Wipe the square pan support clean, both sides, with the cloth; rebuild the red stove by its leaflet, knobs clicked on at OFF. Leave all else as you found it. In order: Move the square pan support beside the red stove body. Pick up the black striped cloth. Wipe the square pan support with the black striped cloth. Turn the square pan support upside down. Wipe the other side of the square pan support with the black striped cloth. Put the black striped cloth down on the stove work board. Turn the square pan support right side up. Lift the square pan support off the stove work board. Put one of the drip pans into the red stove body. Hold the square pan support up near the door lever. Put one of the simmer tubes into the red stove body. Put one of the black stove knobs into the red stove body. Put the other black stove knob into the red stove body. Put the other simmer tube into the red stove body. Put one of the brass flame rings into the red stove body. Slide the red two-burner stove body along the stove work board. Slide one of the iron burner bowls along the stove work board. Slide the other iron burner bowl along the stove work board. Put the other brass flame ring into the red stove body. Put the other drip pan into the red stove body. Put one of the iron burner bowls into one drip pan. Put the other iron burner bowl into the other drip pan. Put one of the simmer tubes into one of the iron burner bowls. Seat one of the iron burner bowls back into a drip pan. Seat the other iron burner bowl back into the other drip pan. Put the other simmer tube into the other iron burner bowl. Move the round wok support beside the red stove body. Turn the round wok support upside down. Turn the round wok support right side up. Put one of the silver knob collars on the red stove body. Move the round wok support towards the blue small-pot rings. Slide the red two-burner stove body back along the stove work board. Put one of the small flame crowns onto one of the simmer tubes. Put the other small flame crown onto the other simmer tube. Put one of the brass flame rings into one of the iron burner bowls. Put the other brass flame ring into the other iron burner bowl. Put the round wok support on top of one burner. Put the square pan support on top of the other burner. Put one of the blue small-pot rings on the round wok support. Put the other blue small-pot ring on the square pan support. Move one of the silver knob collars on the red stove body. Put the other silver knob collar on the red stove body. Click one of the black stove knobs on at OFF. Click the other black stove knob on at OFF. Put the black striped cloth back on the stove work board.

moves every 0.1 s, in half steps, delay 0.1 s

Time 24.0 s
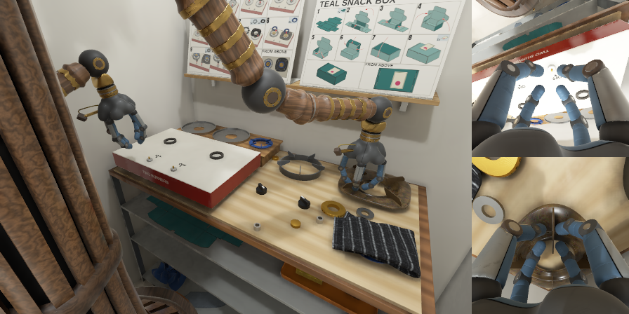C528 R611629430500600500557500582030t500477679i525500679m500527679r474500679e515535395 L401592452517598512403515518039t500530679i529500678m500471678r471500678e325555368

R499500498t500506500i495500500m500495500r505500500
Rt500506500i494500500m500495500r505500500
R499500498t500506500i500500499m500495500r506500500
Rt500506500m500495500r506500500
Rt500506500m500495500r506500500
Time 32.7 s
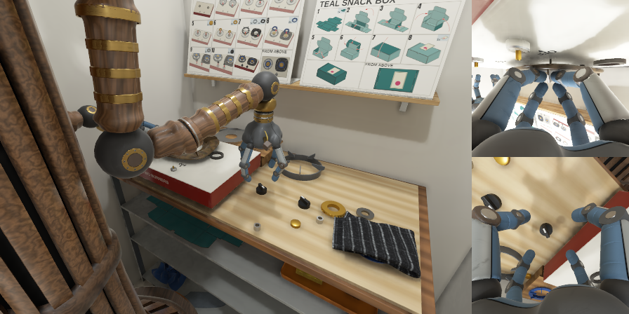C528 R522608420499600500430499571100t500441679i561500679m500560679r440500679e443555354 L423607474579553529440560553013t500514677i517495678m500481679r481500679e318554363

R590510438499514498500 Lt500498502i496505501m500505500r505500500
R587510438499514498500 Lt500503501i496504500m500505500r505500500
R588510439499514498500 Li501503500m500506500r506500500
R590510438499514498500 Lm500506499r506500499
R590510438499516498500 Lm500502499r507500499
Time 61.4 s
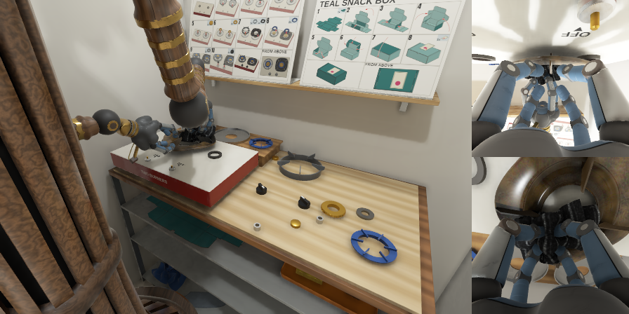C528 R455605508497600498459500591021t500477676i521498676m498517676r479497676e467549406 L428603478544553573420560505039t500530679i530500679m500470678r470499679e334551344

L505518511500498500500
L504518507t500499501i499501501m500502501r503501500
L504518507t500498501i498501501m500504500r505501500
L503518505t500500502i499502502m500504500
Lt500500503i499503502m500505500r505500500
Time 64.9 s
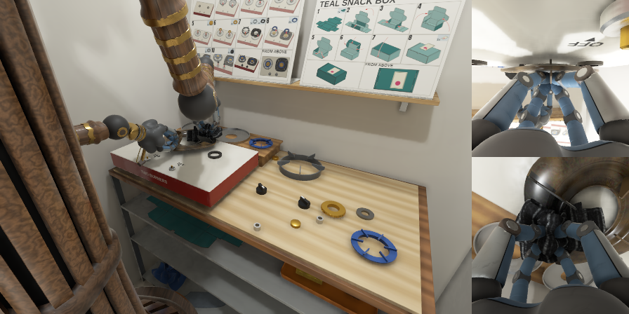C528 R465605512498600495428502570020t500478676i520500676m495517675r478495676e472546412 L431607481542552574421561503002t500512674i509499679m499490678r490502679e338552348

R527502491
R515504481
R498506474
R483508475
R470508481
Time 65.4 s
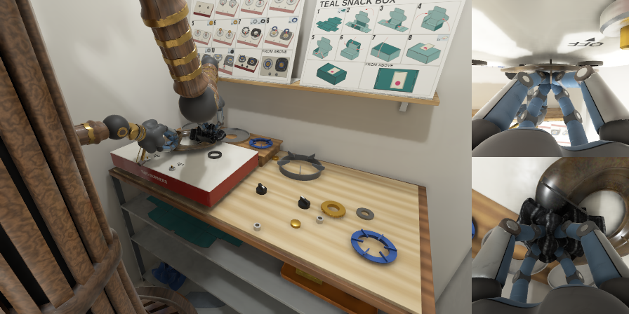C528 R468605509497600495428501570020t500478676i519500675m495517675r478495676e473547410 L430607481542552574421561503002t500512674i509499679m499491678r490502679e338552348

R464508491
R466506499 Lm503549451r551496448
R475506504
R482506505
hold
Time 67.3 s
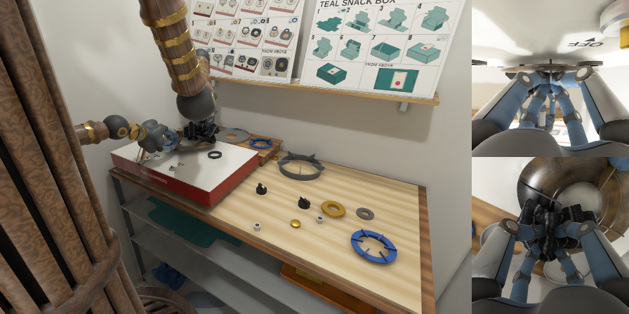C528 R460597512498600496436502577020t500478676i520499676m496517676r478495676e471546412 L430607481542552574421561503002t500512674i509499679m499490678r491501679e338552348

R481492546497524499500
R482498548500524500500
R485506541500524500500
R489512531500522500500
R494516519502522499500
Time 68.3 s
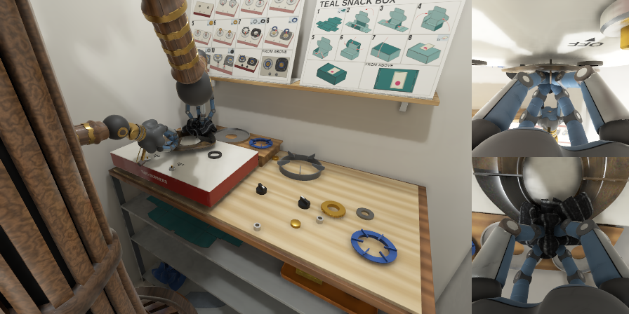C528 R455599526497600495470504595020t500478676i521497676m499517676r479498676e468539426 L430607481542552574421561503002t500512674i509499679m499490678r490501679e338552348

R495508496500512500500
R502508504500512500500
R502508504500512500500
R501508502502512499500 Lt500474480m504548453r551494449
R496508493501512497500i454504461
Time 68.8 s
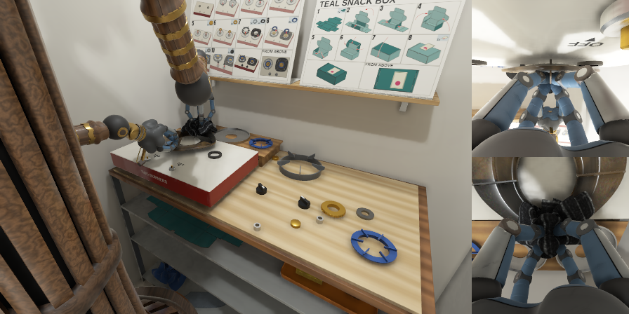C528 R455599526497600495481504598020t500478676i521496676m500517676r480498676e468539426 L430607481542552574421561503002t500512674i509499679m499490678r490501679e338552348

R493508486501512497500r546502461
R492504488502514499500
R494498492500518500500
R491492500499522498500
R483488506499526498500
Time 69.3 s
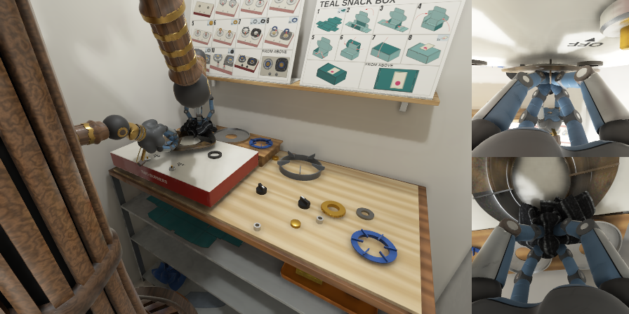C528 R454598525497600496494504600020t500478676i522496676m501517676r480499676e466540424 L430607481542552574421561503001t500512674i509499679m499490678r490501679e338552348

R470488507499528498500
R460490505499530498500
R452496502501532497500
R450504503501530497500
R458514501499524498500
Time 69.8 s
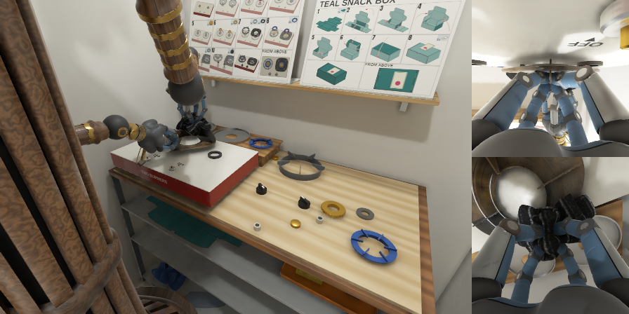C528 R444597527497600496521505598020t500478676i522495676m504517676r481500675e462539427 L430607481542552574421561503001t500511674i509499679m499490678r491501679e338552347

R471520501500518500500
R484528499500510500500
R493530499 Li448500446r551494449
R497522499
R499514498
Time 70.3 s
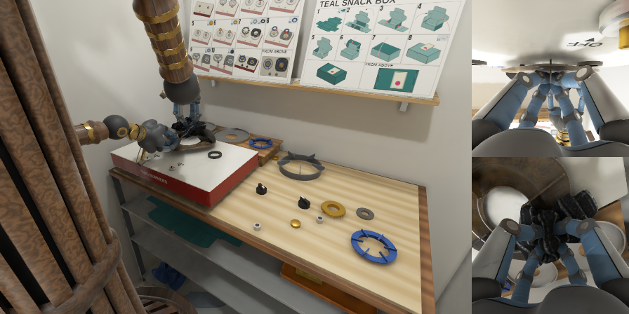C528 R439603527497600496531505595020t500478676i523494676m505517675r482501675e459538428 L430607481542552574421561503001t500511674i509499679m499490678r491501679e338552347

R498512496
hold
R500508496
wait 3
R502508495
R503508492
R501508484
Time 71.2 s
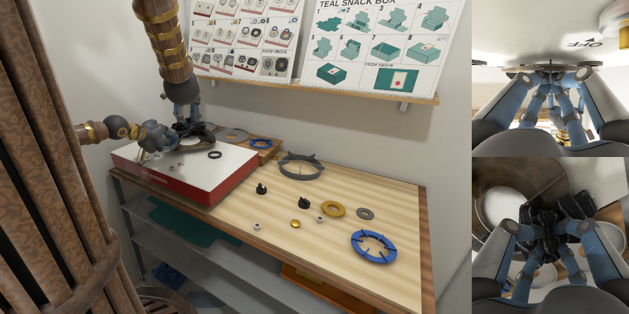C528 R439604527497600496531505595020t500478676i523494676m505517675r482501675e459538428 L430607481542552574421561503001t500511674i509499679m499490678r491501679e338552348

R498508479
R491508478 Lt500475480i448500445r550493449
R483506480
R476504492
R475502508
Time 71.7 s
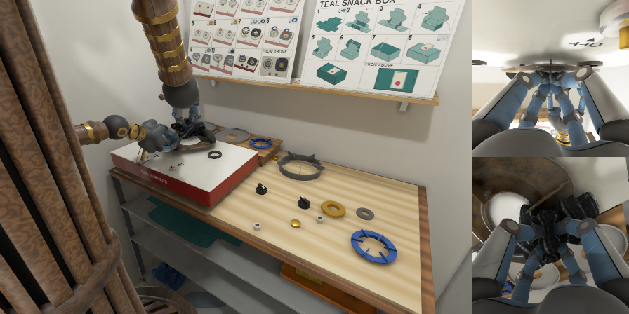C528 R437604524497600497531504595020t500478676i523494676m505517675r482501675e458541424 L430607481542552574421561503001t500511674i509499679m499490678r490501679e338552348

R482502523
R494502528
R509502522
R519504511
R522504495
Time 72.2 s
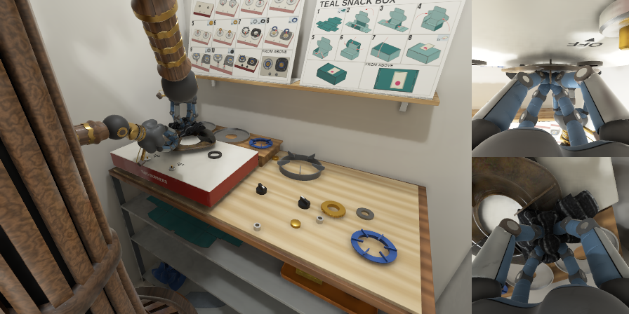C528 R435603529497600496531505595020t500478676i523494676m505517675r482501675e457537430 L430607481542552574421561503002t500511674i509499679m499490678r491501679e338552348

R521506480
R514506470
R502506465
R490506471
R481506480
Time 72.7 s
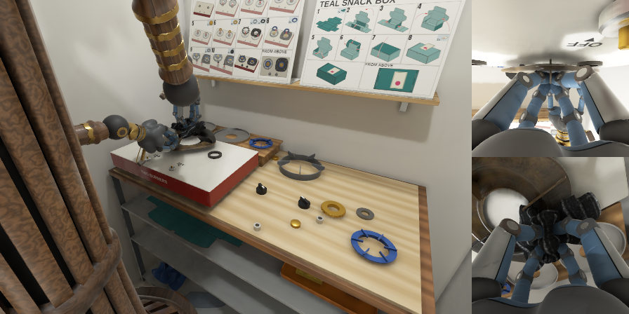C528 R438603526497600497531504595020t500478676i523494676m505517675r482501675e458540425 L430607481542552574421561503002t500511674i509499679m499490678r491501679e338552348

R477504494
R477504503
R481504507 Lt500476481i447500444m505548454r550492450
R490504507
R495502503
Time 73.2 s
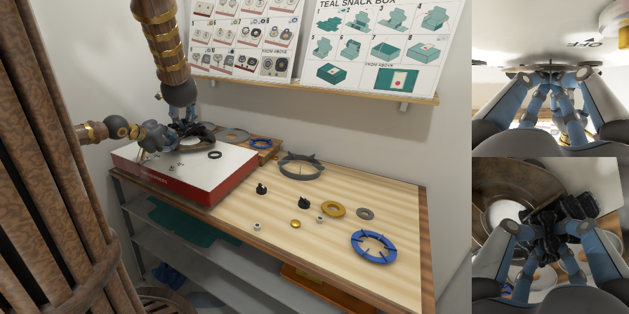C528 R434603525497600496531505595020t500478676i523494676m505517675r482501675e457540426 L430607481542552574421561503002t500511674i509499679m499490678r490501679e338552348

hold
hold
hold
R504502500
R508502503
R514498506
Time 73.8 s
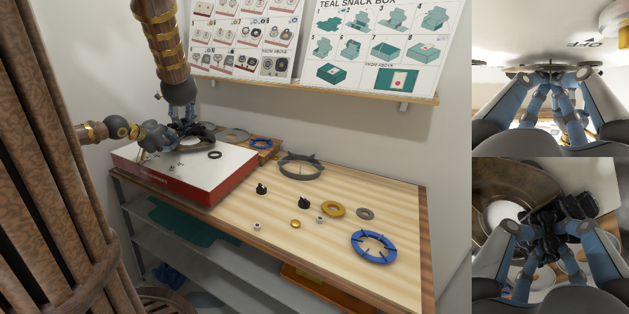C528 R433603526497600496531505595020t500478676i523494676m505517675r482501675e457539427 L430607481542552574421561503002t500512674i509499679m499490678r490501679e338552348

R522494509
R523484511500498500500
R517476507500496500500
R504470498500490500500
R487470488500486500500
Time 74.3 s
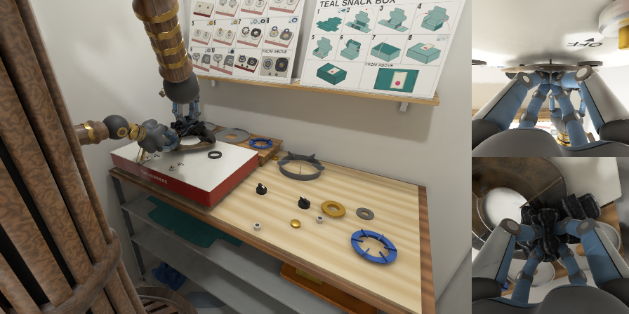C528 R438600528496600496529505595020t500478676i523494676m504517676r482501675e458538429 L430607481542552574421561503002t500512674i509499679m499490678r491501679e338552348

R473476478500484500500
R463484472498482501500
R459492469499482503500
R457498468499480503500
R459504467497480504500
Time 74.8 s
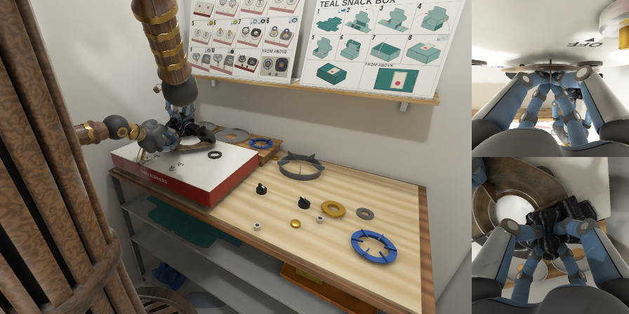C528 R431595523496600496514505599020t500478676i522495676m503517676r481500675e457540426 L430607481542552574421561503002t500511674i509499679m499490678r491501679e338552348

R462506470497480504500
R468512478499480503500
R475518486499480503500
R487518491497480504500
R496516493497482504500
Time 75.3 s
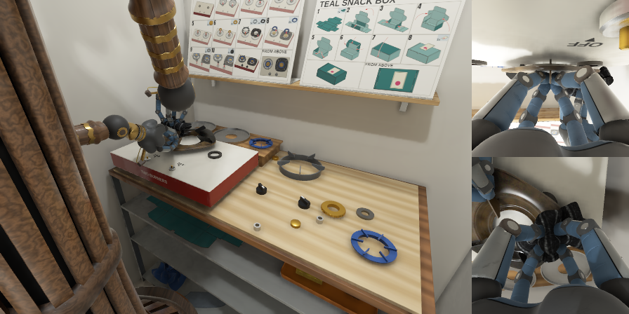C528 R422598517495600494495506600020t500478676i522496676m502517676r481499675e455542422 L430607481542552574421561503001t500511674i509499679m499490678r491501679e338552348

R506514490497484504500 Lt500477482i447499443r550491450
R512512487497486504500
R510512488497488504500
R504510491497488504500
R496510497497488504500
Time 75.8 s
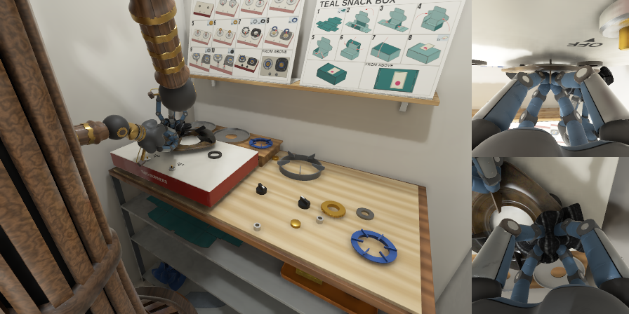C528 R423599516493600493481506598020t500478676i522497676m501517676r480498675e456542422 L430607481542552574421561503002t500511673i509499679m499490678r491500679e338552348

R491510500498488501500
R494510496498488501500
R503510492497490504500
R509508491497488504500
R510508488497486504500
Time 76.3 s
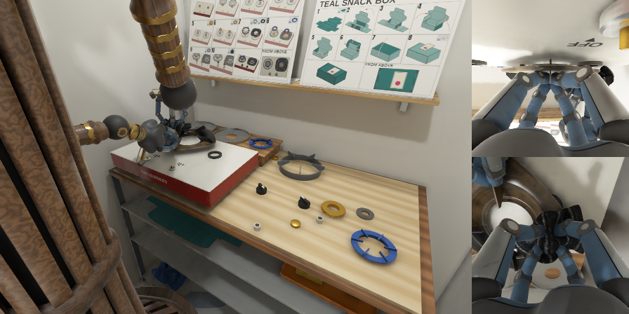C528 R422599516493599492472506596020t500478676i521498676m500517676r480498675e457541423 L430607481542552574421561503002t500511673i509499679m499490678r490500679e338552348

R503502489497482504500
R497496490497480504500
R492492484498474505500
R489488474496470506500
R489494461496466506500
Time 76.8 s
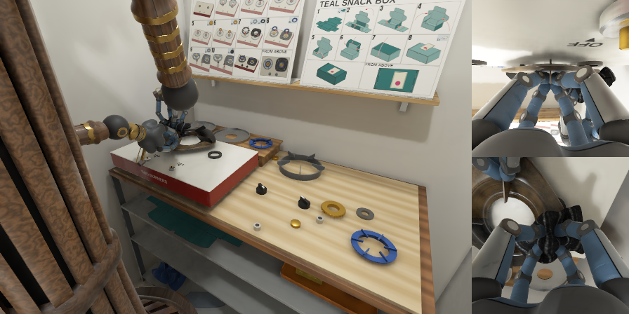C528 R422597514492599490456506589020t500478676i521498676m498517676r479497676e458542423 L430607481542552574421561503002t500511673i509499679m499490678r491501679e338552347

R491500455496466506500
R492512459496470506500
R495522469497476504500
R497528481499486503500
R499528489498494501500
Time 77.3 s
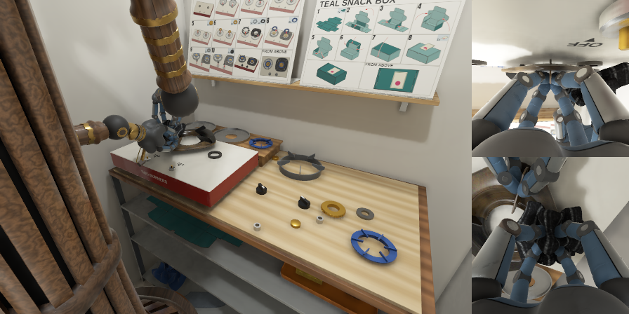C528 R420599505492599486433505574019t500478676i520500676m496517675r479496676e458545417 L430607481542552574421561503002t500511673i509499679m499490678r491500679e338552348

R499524494
R500520496
Lt501478483i447499442m505548455r549491451
hold
R501514497496498505500
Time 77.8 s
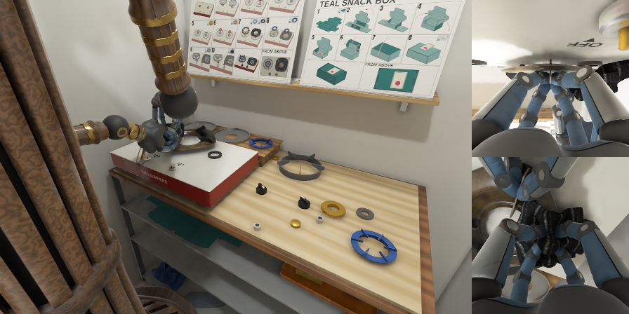C528 R420602504493599487431504573019t500478676i520500676m496517675r479495676e458545415 L430607481542552574421561503002t500511674i509499679m499490678r490500679e338552348

hold
hold
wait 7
R502514499
R504512503
R508510503
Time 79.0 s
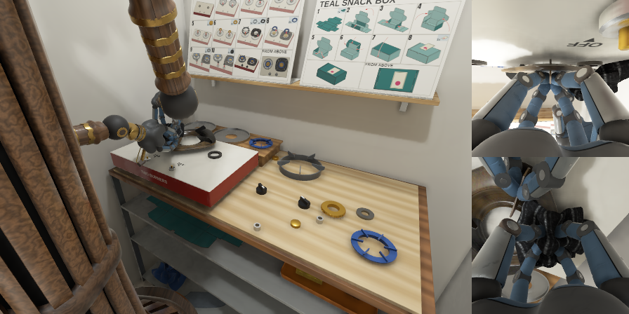C528 R420602504493599487431504572019t500478676i520500676m496517675r479495676e458545415 L430607481542552574421561503002t500511674i509499679m499490678r490500679e338552348

R514512502
R520512499
R520510490
R511508483 Lt500473478i449501448m501550449r551500448
R495504482
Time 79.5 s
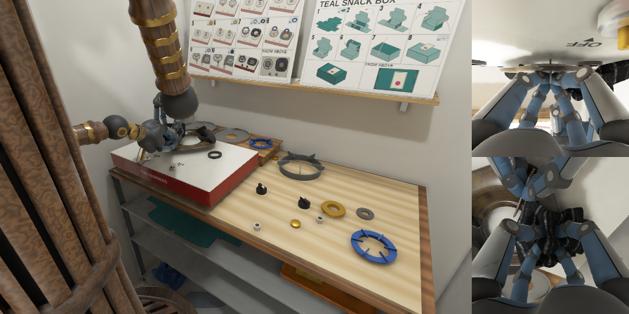C528 R422602503492599487431504572019t500478676i520500676m496517675r479496676e459546414 L430607482542552574421561503002t500512674i509499679m499490679r491500679e338552348

R482502487
R474500498
R477498507
R490502516
R508504516
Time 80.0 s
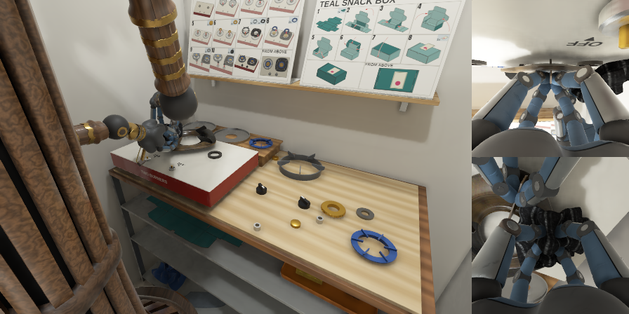C528 R418602502492599486431505572020t500478676i520500676m496517675r479496676e458546414 L430607482542552574421561503001t500512674i509499679m499491678r491502679e338552348

R525506510
R532508502
R529508490
R516508483
R503506480
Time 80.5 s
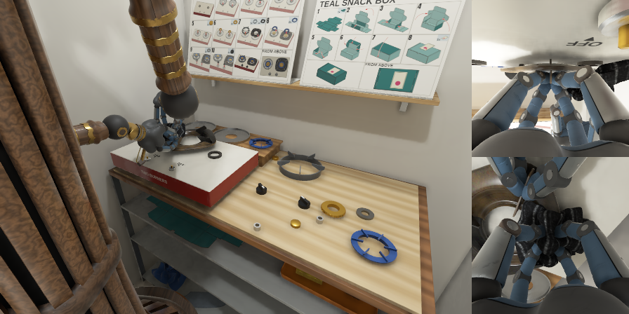C528 R422602504492599487431504572019t500478676i520500676m496517675r479496676e459546415 L430607482543552574421561503001t500512674i509499679m499491678r491502679e338552348

R494504483
R491502487
R491500491
hold
hold
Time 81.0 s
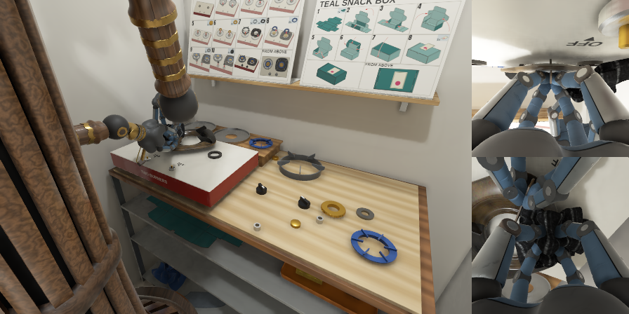C528 R421602500492599486431504572020t500478676i520500676m496517675r479496676e458547412 L430607482543552574421561503001t500512674i509499679m499491678r491502679e338552348

hold
R501502497
R504504498502498504500
R508504498504496507500
R514506502505494509500
R521508505505494509500
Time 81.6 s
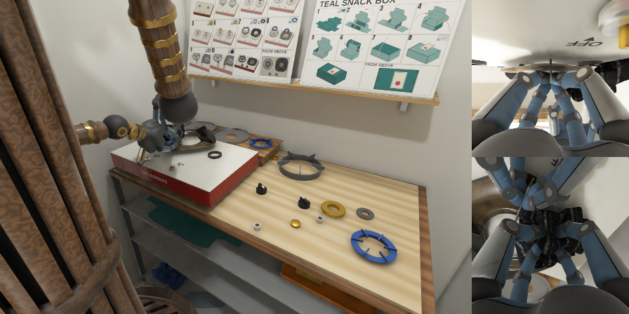C528 R421602500490599488430502572019t500478676i520500676m496517676r479496676e459548410 L430607482543552574421561503001t500512674i509499679m499491678r491502679e338552348

R524508508506496508500
R528508506504498507500
R528510502503498505500
R523508497
R513508491
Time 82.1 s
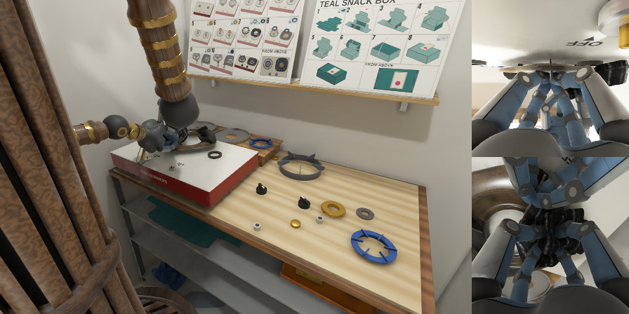C528 R426603501485599493428494569019t500479676i520500676m496517676r479496676e460549406 L430607482543552574421561503002t500512674i509499679m499490678r491501679e338552349

R503506489
R495502494
R490502503
R494504510
R502504513
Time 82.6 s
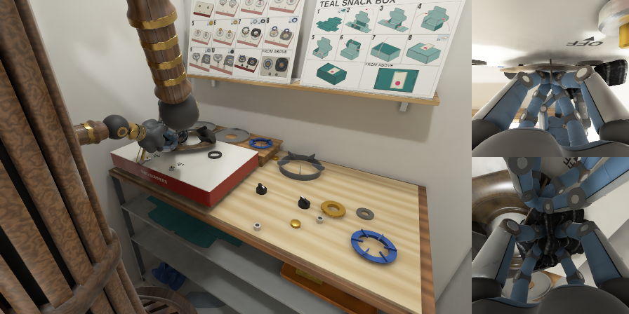C528 R426603500485599493428494570019t500479676i520500676m496517676r479496676e460550405 L430607482543552574421561503001t500512674i509499679m499491678r491502679e338552348

R511504508
R515506503
R513506495
R506506490
R495504489
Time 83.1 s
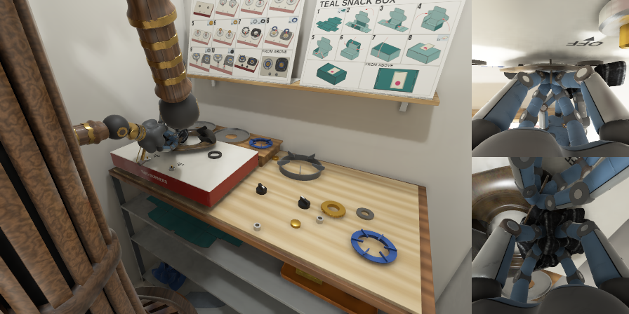C528 R427603501485599493428494569019t500479676i520500676m496518676r479496676e460550405 L430607482543552574421561503002t500512674i509499679m499490678r491502679e338552348

R486502494
R481500498
R483500502
R486500503
R492500502498498501500
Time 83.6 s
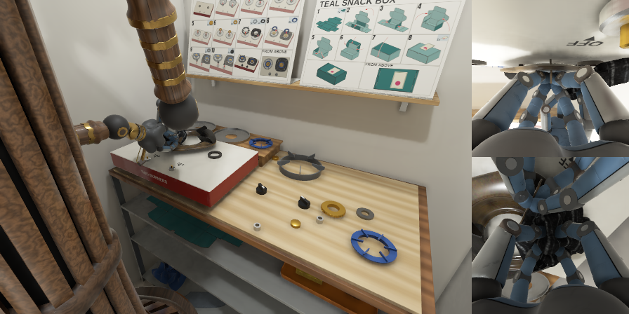C528 R424603500485599493429494570019t500479676i520500676m496517676r479496676e459550405 L430607482543552574421561503001t500512674i509499679m499491678r491502679e338552348

R496500500
hold
hold
hold
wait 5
R499494498500504500500
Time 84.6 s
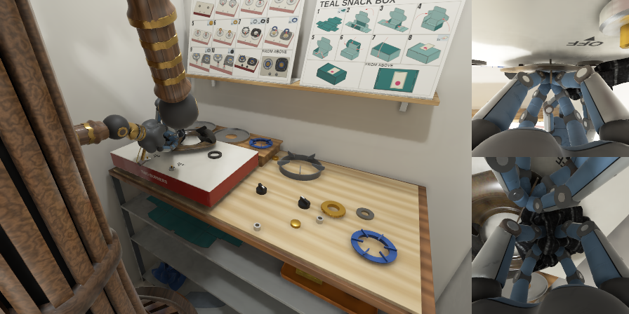C528 R422603500485599492428495570019t500479676i520500676m496517676r479496676e459549406 L430607482542552574421561503001t500512674i509499679m499491678r491502679e338552348

R498488501501508497500
R497480504502512495500
R499474503502518490500
R505470497502526490500
R513472491502528490500
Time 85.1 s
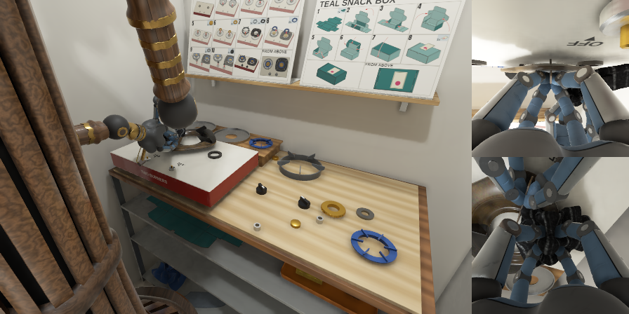C528 R423598501490599495438497578019t500479676i520499676m497518676r479497676e458549406 L430607482542552574421561503001t500512674i509499679m499491678r491502679e338552348

R525482483500528491500
R533490476498528492500
R538498474499526494500
R537502472497524495500
R531506477498520496500
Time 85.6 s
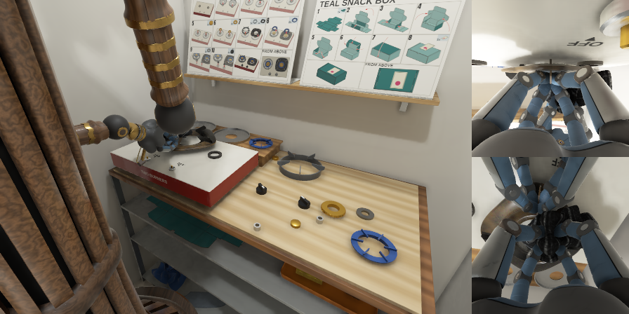C528 R431595496496600497460501591020t500478676i521498676m499518676r479498676e458551401 L430607482542552574421561503001t500512674i509499679m499491678r491502679e338552348

R524512481498514496500
R516516487496508497500
R512516492
R510514493
R509510491
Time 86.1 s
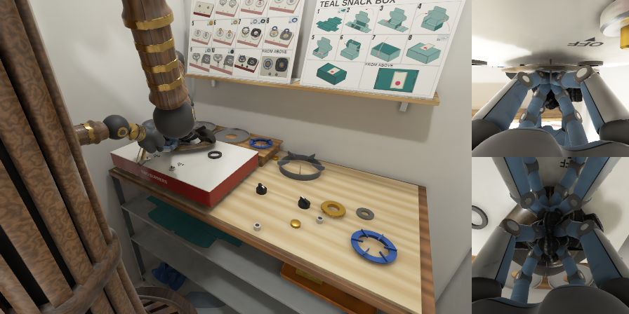C528 R436598493496600496468502595020t500479676i521498676m500518676r480499676e458552397 L431607481542552574421561503001t500512674i509499679m499490678r491502679e338552348

hold
R502510495
R498510496
R495508498
R495508498
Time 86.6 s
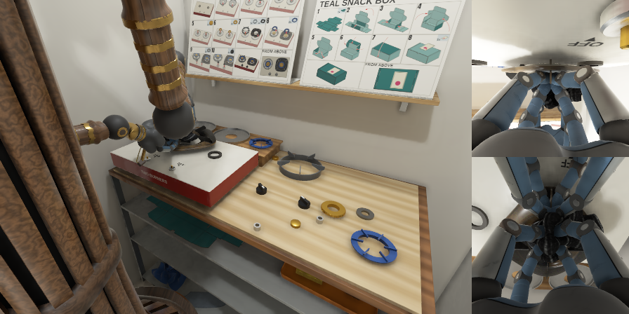C528 R436598493496600496468502595020t500479676i521498676m500518676r480499676e458553396 L431607481542552574421561503001t500512674i509499679m499491678r491502679e338552348

hold
R502508495
R505508493
R509504491500506500500
R513498491502510499500
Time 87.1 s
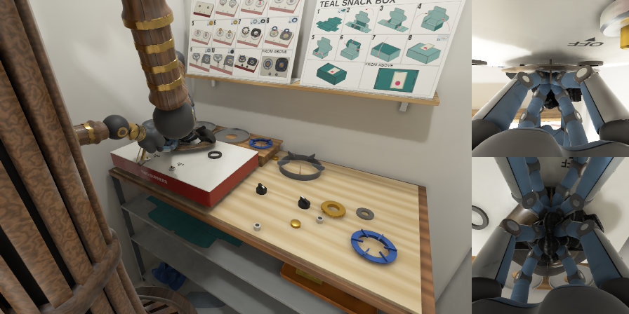C528 R436598493496600496468502595020t500479676i521498676m500518676r480499676e458553396 L431607481542552574421561503001t500512674i509499679m499490678r491502679e338552348

R518494486504518498500
R523490484504526498500
R533490481502534499500
R541492479501540497500
R547496478499542498500
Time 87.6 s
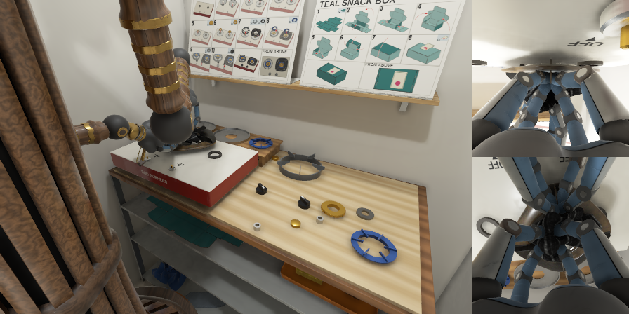C528 R443595489495600500491499600019t500479676i521497676m501518676r480500676e458554391 L431607481542552574421561503001t500512674i509499679m499491678r491502679e338552348

R546502476498540501500
R540510482499534503500
R530520485498526505500
R520526490498516505500
R509528495501508506500
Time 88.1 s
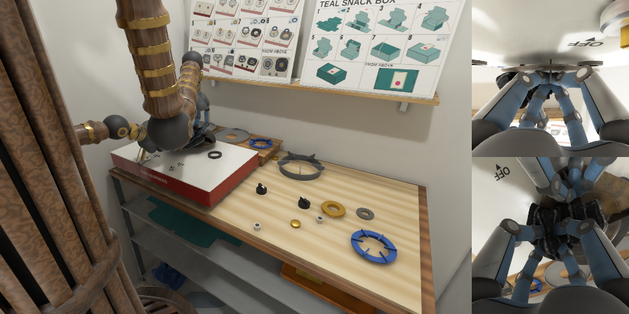C528 R453598485491600501521501598019t500479675i522495676m504517676r482501675e458555384 L431607481542552574421561503001t500512674i509499679m499491678r491502679e338552348

R503522496501504506500
R500514496
R499510498t500532477
hold
hold
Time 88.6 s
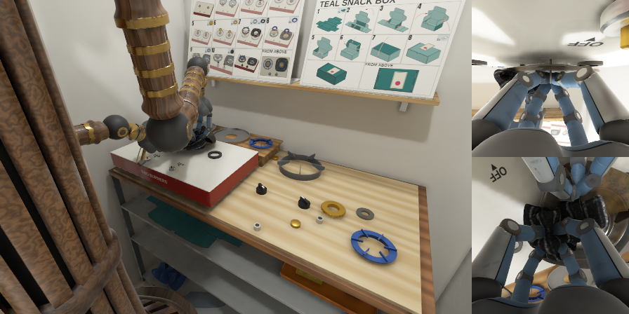C528 R454602484488599501523502597019t500479675i522495676m505517676r482502675e458556382 L431607481542552574421561503001t500512674i509499679m499491678r491502679e338552348

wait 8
R495504496496500500500
R492504493493500499500
R489504492491500500500
R488504495490500498500
R490504503490500498500
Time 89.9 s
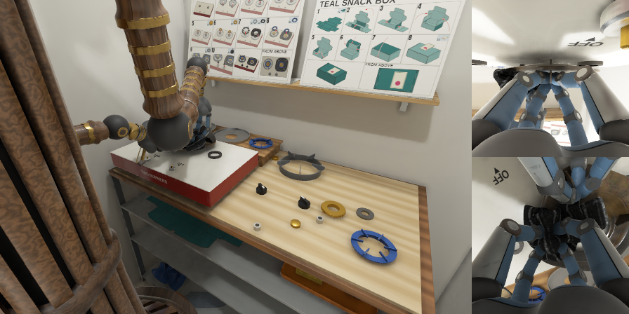C528 R453602484487599498523505597019t500479676i522495676m505517676r482502675e458555384 L431607481542552574421561503001t500512674i509499679m499491678r491502679e338552348

R496504506493500499500
R505504504495500498500
R510502502
R508502494r543499462
R502502486
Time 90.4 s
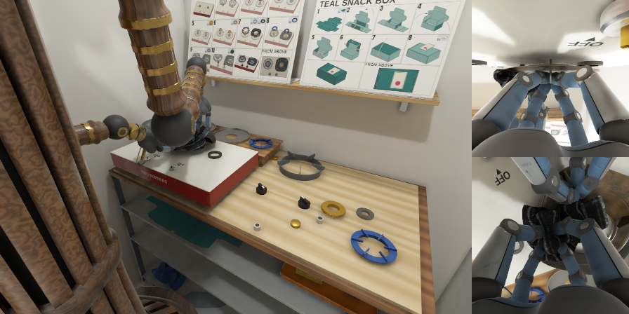C528 R453603485489599492523510597019t500479676i522494676m505517675r482501675e459554388 L431607481542552574421561503001t500512674i509499679m499491678r491502679e338552348

R489504488
R479504495
R477504507
R480506517
R490504521
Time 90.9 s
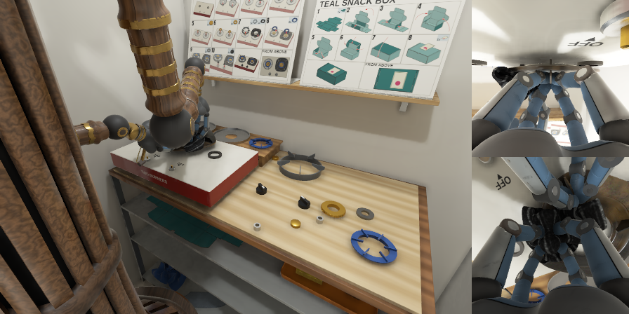C528 R451603484489599493523510597019t500479676i522494676m505517675r482501675e459555387 L431607481542552574421561503001t500512674i509499679m499491678r491502679e338552348

R501504520
R507502510
R507500496
R499500489
R488502490
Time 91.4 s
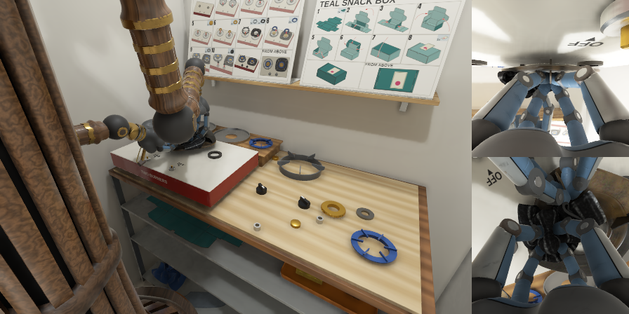C528 R451604487489599492523510597019t500479676i522494676m505517675r482501675e459554391 L431607481542552574421561503001t500512674i509499679m499491678r491502679e338552348

R481504498
R480504508
R488504515
R499504516
R509502509
